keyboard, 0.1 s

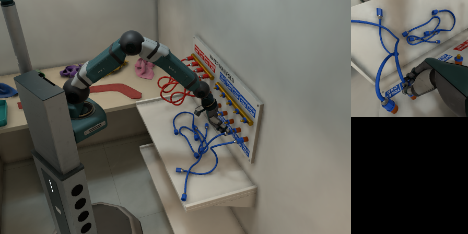R 226 1041 1303, 69 53 -50, -10 75 66, 15, tips 10 33 126, 23 61 128, 3 65 129. Base. Camera 2046, 0 59 81, 100 0 0

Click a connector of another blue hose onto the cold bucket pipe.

> d4 r1 w1 q1 j1 x14
